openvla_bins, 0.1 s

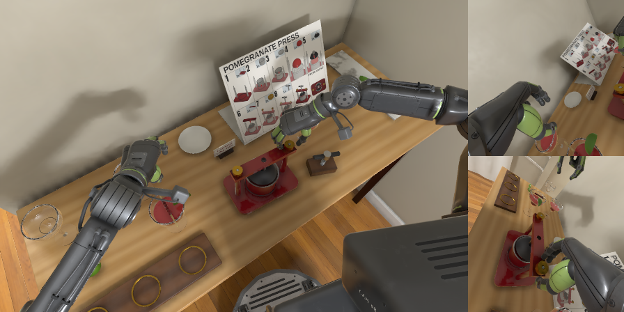R 164 -39 854, 0 48 87, -100 7 -4, 39, tips 15 20 125, 24 74 126, 6 73 126, -10 41 66, -22 39 59. L -177 19 695, 2 20 98, 0 98 -20, 44, tips 15 -18 124, 24 -77 125, 7 -76 125, -10 -41 66, -21 -40 59. Base. Camera 915, -2 -50 -87

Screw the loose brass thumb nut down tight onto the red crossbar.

128 128 128 128 128 128 68 128 134 126 128 126 127 128 126 127 128 128 127 128 128 127 128 128 128 128 128 128 116 128 128 128 128 128 128 128 128 128 128 128 128 128 128 128 128 128 128
